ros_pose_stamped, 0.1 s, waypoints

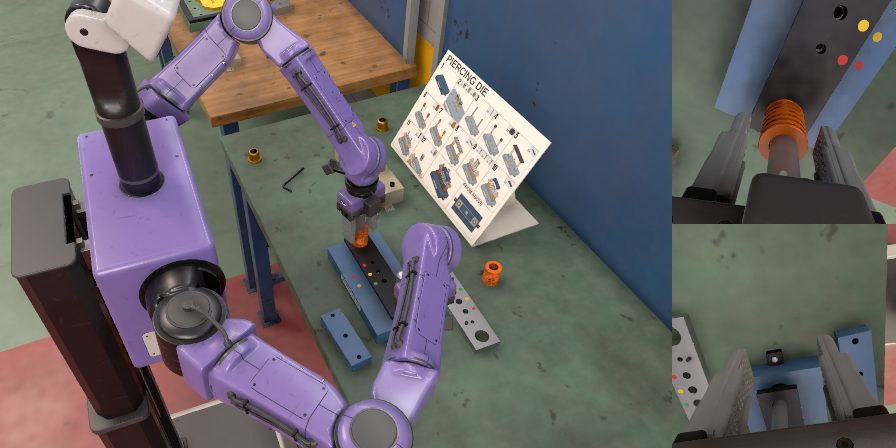R 449 -220 153, 0 0 -100, -100 -6 0, 52. L 460 91 101, 0 0 -100, -95 -31 0, 52. Base. Camera 91 -775 1077, 24 66 -71, 94 -34 -1
right_pose: {position: {x: 0.4494, y: -0.2196, z: 0.1533}, orientation: {x: 0.727, y: -0.686, z: 0.000, w: 0.000}}
right_gripper: {position: 0.0518}
left_pose: {position: {x: 0.4599, y: 0.0914, z: 0.1013}, orientation: {x: -0.810, y: 0.586, z: -0.001, w: 0.000}}
left_gripper: {position: 0.0520}
base: {forward: 0.0000, left: 0.0000, turn_left: 0.000}

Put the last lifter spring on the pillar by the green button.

right_pose: {position: {x: 0.4492, y: -0.2194, z: 0.1526}, orientation: {x: 0.727, y: -0.686, z: 0.001, w: 0.003}}
left_pose: {position: {x: 0.4599, y: 0.0914, z: 0.1313}, orientation: {x: -0.809, y: 0.588, z: -0.001, w: 0.000}}
